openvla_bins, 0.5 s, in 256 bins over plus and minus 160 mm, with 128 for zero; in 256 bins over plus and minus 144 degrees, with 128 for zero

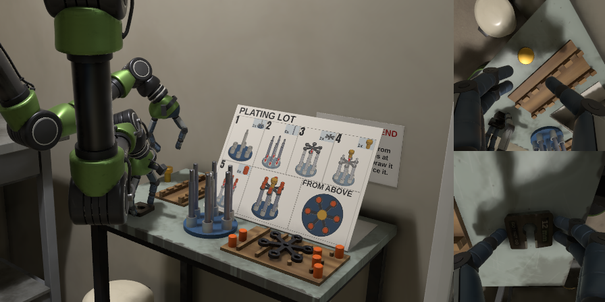R -228 142 1385, -5 96 27, -50 21 -84, 64, tips 0 -40 145, 12 41 147, -12 41 147. L -178 -18 1573, 6 95 31, 99 -8 6, 43, tips 0 31 146, 12 -30 147, -12 -30 147. Camera 1389, 3 -96 -28

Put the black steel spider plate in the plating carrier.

150 64 100 128 130 129 154 128 124 128 128 132 128 128 133 128 128 128 128 128 128 128 89 128 128 128 128 128 128 128 128 128
